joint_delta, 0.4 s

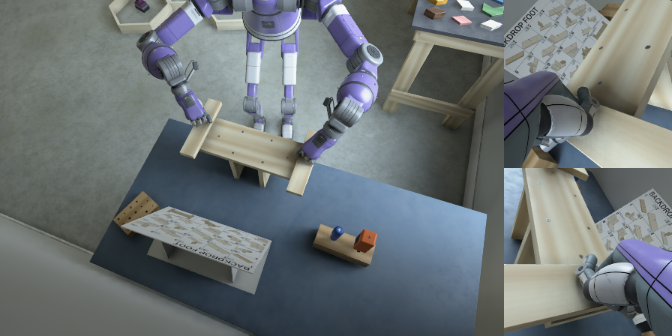R joints 91 53 -41 107 73 -80 7, 554 -198 195, 1 0 -100, 82 58 1, 0, tips 41 81 87, 20 44 63, 6 40 64, -10 38 59. L joints 106 37 -52 66 -97 76 152, 662 199 179, 1 0 -100, -64 77 -1, 0, tips 39 -81 86, 21 -43 64, 5 -40 64, -10 -38 59. Torso joints 346. Base. Camera 1165 132 1194, -40 -11 -91, -11 99 -8

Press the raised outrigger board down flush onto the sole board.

R487497492495488507502500t495499496i500499500m500500499r500500500 L493498498496498494495500t497498496i500501500m500500500r500500500 B500500500
